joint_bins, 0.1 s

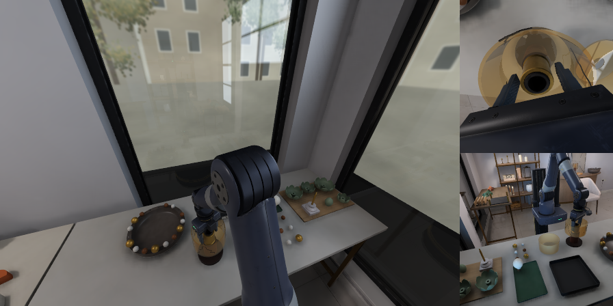R joints -12 30 102 -1 48 168, 439 79 138, 0 -1 -100, 43 -90 2, 66. Torso joints 524. Base. Camera 27 124 775, 82 -28 -50, -33 -95 0

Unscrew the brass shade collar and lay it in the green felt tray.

128 129 128 128 127 128 153 128 128 128 128
